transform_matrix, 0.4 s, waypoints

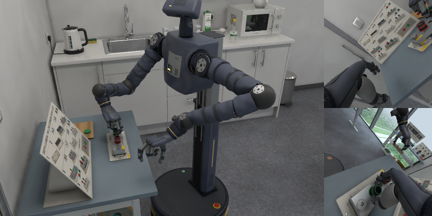R 458 -31 76, 0 0 -100, -16 99 -1, 32, tips 15 23 125, 24 70 125, 6 70 125, -10 40 59, -22 41 53. L 439 329 122, 34 10 -94, -89 36 -29, 66, tips 15 -6 125, 24 -87 125, 7 -87 125, -10 -40 66, -21 -39 59. Base. Camera 873 1213 897, -43 -77 -48, -87 50 -2
right matrix: -0.987 -0.160 0.004 0.458 -0.160 0.987 -0.005 -0.031 -0.003 -0.005 -1.000 0.076; gripper: 0.032; thumb: 0.015 0.023 0.125; index: 0.024 0.070 0.125; middle: 0.006 0.070 0.125; ring: -0.010 0.040 0.059; little: -0.022 0.041 0.053
left matrix: -0.306 -0.889 0.340 0.439 -0.929 0.357 0.096 0.329 -0.207 -0.287 -0.935 0.122; gripper: 0.066; thumb: 0.015 -0.006 0.125; index: 0.024 -0.087 0.125; middle: 0.007 -0.087 0.125; ring: -0.010 -0.040 0.066; little: -0.021 -0.039 0.059
base: 0.000 0.000 0.000

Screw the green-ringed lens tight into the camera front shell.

right matrix: -0.494 -0.869 0.002 0.457 -0.869 0.494 0.002 -0.029 -0.002 0.000 -1.000 0.078; ring: -0.010 0.040 0.064; little: -0.021 0.040 0.057
left matrix: -0.306 -0.889 0.340 0.439 -0.929 0.357 0.095 0.329 -0.206 -0.287 -0.936 0.122; index: 0.024 -0.086 0.125
